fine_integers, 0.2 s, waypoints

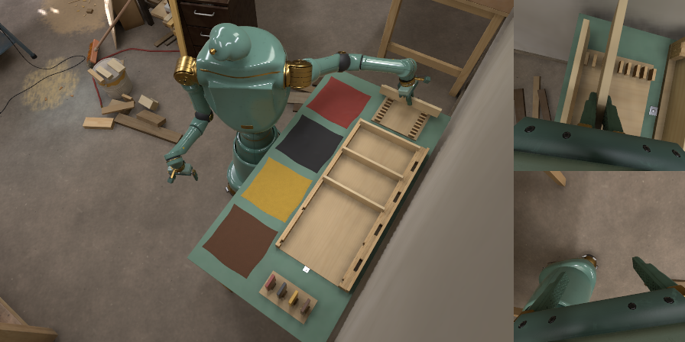R 341 -329 722, 0 0 -100, 0 -100 0, 110. L -74 779 893, 18 34 -92, 88 -47 0, 11. Base. Camera 1109 303 2396, -44 -14 -89, -12 99 -9
34142,-32909,72193,31414,5,-4,11000,-7385,77947,89312,-24839,-14957,-4945,1143,0,0,0

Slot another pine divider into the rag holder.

34158,-32925,72173,31418,15,-5,11000,-5041,76692,90840,-24888,-14955,-4956,43,-1,0,2
